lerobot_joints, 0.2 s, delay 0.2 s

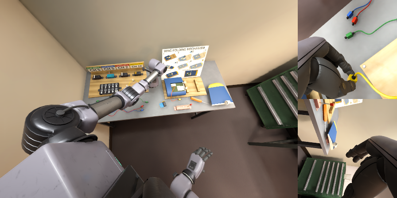R joints -40 17 137 153 31 161, 343 -266 205, 60 -62 -51, 78 60 17, 96, tips 15 -12 123, 26 105 124, 5 106 125, -16 106 122, -40 102 103. L joints 38 8 49 19 -103 -135, 521 348 79, 15 24 -96, 65 71 28, 0, tips 14 -37 124, 21 -57 126, 5 -45 62, -12 -43 55, -28 -40 51. Torso joints 716. Base. Head 46 69. Camera 199 40 873, 25 26 -93, 72 -70 0
{"right_j1.pos": -40.2, "right_j2.pos": 17.2, "right_j3.pos": 137.5, "right_j4.pos": 152.5, "right_j5.pos": 31.0, "right_j6.pos": 160.8, "right_grip.pos": 100, "right_thumb_x.pos": 15.0, "right_thumb_y.pos": -12.1, "right_thumb_z.pos": 123.1, "right_index_x.pos": 25.9, "right_index_y.pos": 105.4, "right_index_z.pos": 124.4, "right_middle_x.pos": 5.0, "right_middle_y.pos": 106.4, "right_middle_z.pos": 125.3, "right_ring_x.pos": -16.1, "right_ring_y.pos": 106.2, "right_ring_z.pos": 121.7, "right_little_x.pos": -39.7, "right_little_y.pos": 102.0, "right_little_z.pos": 103.2, "left_j1.pos": 37.6, "left_j2.pos": 8.1, "left_j3.pos": 48.5, "left_j4.pos": 18.7, "left_j5.pos": -103.3, "left_j6.pos": -135.2, "left_grip.pos": 0, "left_thumb_x.pos": 14.1, "left_thumb_y.pos": -37.0, "left_thumb_z.pos": 124.1, "left_index_x.pos": 21.3, "left_index_y.pos": -56.8, "left_index_z.pos": 126.4, "left_middle_x.pos": 5.0, "left_middle_y.pos": -45.5, "left_middle_z.pos": 62.5, "left_ring_x.pos": -11.8, "left_ring_y.pos": -42.8, "left_ring_z.pos": 55.5, "left_little_x.pos": -27.7, "left_little_y.pos": -39.8, "left_little_z.pos": 51.0, "t1.pos": 715.9, "forward.pos": 0.0, "left.pos": 0.0, "turn_left.pos": 0.0, "pan.pos": 45.9, "tilt.pos": 68.7}

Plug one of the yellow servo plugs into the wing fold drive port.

{"right_j1.pos": -40.2, "right_j2.pos": 17.3, "right_j3.pos": 137.5, "right_j4.pos": 152.6, "right_j5.pos": 31.1, "right_j6.pos": 160.8, "right_grip.pos": 100, "right_thumb_x.pos": 15.0, "right_thumb_y.pos": -12.0, "right_thumb_z.pos": 123.1, "right_index_x.pos": 25.9, "right_index_y.pos": 105.4, "right_index_z.pos": 124.4, "right_middle_x.pos": 5.0, "right_middle_y.pos": 106.3, "right_middle_z.pos": 125.3, "right_ring_x.pos": -16.1, "right_ring_y.pos": 106.2, "right_ring_z.pos": 121.8, "right_little_x.pos": -39.7, "right_little_y.pos": 102.0, "right_little_z.pos": 103.2, "left_j1.pos": 38.5, "left_j2.pos": 7.8, "left_j3.pos": 46.9, "left_j4.pos": 17.3, "left_j5.pos": -103.3, "left_j6.pos": -135.6, "left_grip.pos": 0, "left_thumb_x.pos": 18.1, "left_thumb_y.pos": -45.0, "left_thumb_z.pos": 122.2, "left_index_x.pos": 20.3, "left_index_y.pos": -46.9, "left_index_z.pos": 122.4, "left_middle_x.pos": 5.0, "left_middle_y.pos": -44.5, "left_middle_z.pos": 63.5, "left_ring_x.pos": -11.8, "left_ring_y.pos": -42.8, "left_ring_z.pos": 56.5, "left_little_x.pos": -27.3, "left_little_y.pos": -39.1, "left_little_z.pos": 51.5, "t1.pos": 715.9, "forward.pos": 0.0, "left.pos": 0.1, "turn_left.pos": 0.0, "pan.pos": 45.8, "tilt.pos": 68.7}
